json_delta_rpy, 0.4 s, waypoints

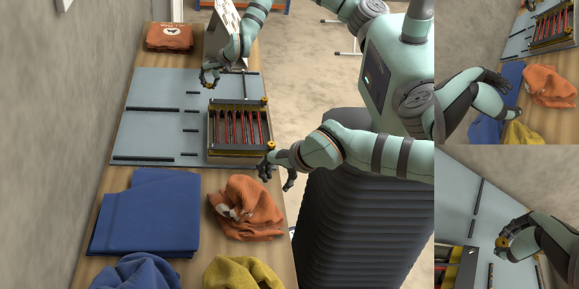R 537 -281 109, 1 0 -100, 86 -50 1, 17, tips 13 24 104, 20 54 105, 5 54 105. L 393 326 255, 0 0 -100, -76 65 0, 35, tips 13 -15 105, 20 -62 106, 5 -63 106. Base. Camera 563 979 927, -4 -75 -66, -100 1 5

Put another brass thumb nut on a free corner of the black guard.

{"right": {"position": {"x": -9.9, "y": 41.1, "z": -5.6}, "rotation": {"roll": 0.2, "pitch": 0.3, "yaw": 0.0}, "grip": 0.04, "thumb": {"thumb_x": 0.0, "thumb_y": 16.0, "thumb_z": -5.0}, "index": {"index_x": -1.5, "index_y": -8.1, "index_z": -2.3}, "middle": {"middle_x": 0.1, "middle_y": -9.0, "middle_z": -3.9}}, "left": {"position": {"x": -0.1, "y": 0.5, "z": -0.1}, "grip": 0.44, "thumb": {"thumb_x": 0.1, "thumb_y": 0.3, "thumb_z": 0.0}, "index": {"index_x": 0.0, "index_y": 0.1, "index_z": 0.0}}, "base": {"forward": -0.1, "left": 0.1, "turn_left": 0.0}}
